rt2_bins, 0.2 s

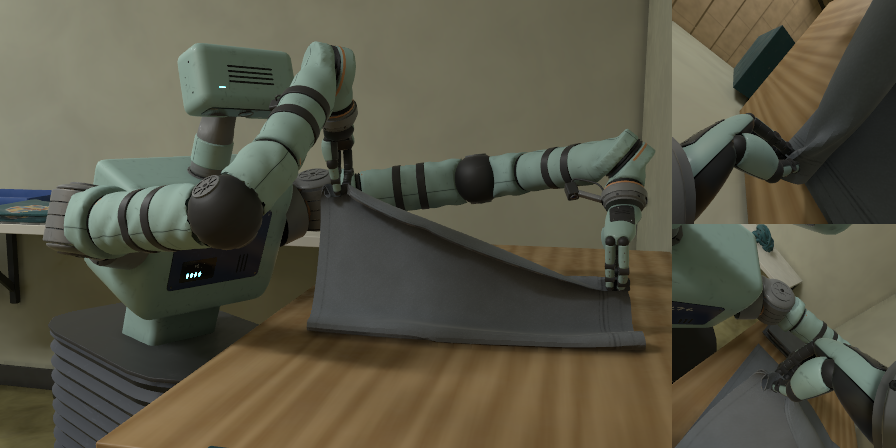R 335 106 211, 0 -1 -100, -49 87 0, 0, tips 11 35 104, 18 46 105, 4 48 105. L 699 315 82, 0 0 -100, -49 87 0, 1, tips 12 -28 105, 18 -42 106, 3 -41 106. Base. Camera 1207 -745 325, -71 69 -14, 70 72 0

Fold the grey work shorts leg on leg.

0 128 128 128 128 128 128 255 128 128 128 128 128 128 128 128 128 128 128 128 128 128 128 255 128 128 128 128 128 128 128 128 128 112 156 125
